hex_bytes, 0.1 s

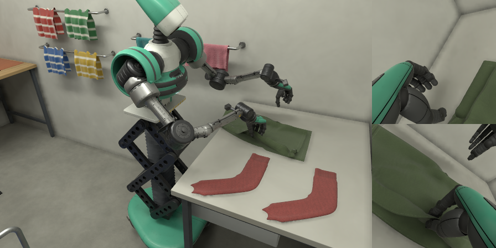R 305 743 1175, 7 99 8, 68 -11 72, 0, tips 16 39 125, 22 51 126, 9 52 126, -12 47 122, -28 49 109. L 480 649 1313, 7 100 5, -89 9 -45, 45, tips 15 -16 125, 21 -77 125, 4 -77 125, -12 -78 122, -27 -80 109. Base. Camera 976, -2 50 87, 100 4 0

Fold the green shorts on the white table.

7F97EC7CF7858037F4FFF800800800800800800800800800800800800800800800800800800800800800878800800800800800800800800800800800800800800800800800800
